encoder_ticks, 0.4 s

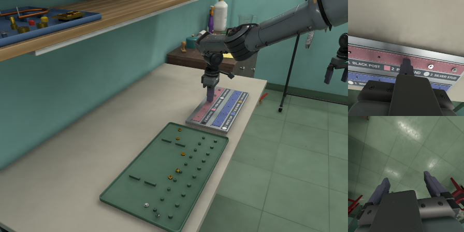R joints 17 1 3 84 -1 -101 -2, 527 -268 76, 0 0 -100, 0 -100 0, 94. L joints 49 36 -46 45 -75 -34 132, 553 412 41, 1 0 -100, 77 -64 0, 0. Torso joints 510. Base. Camera -502 835 627, 83 -19 -52, -23 -97 -1
2237,2055,2081,3008,2033,899,2029,94,2603,2456,1527,2558,1191,1666,3549,0,510,0,0,2048

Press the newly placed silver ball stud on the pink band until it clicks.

2236,2056,2082,3010,2032,898,2028,94,2594,2447,1521,2539,1218,1671,3529,0,509,0,0,2048
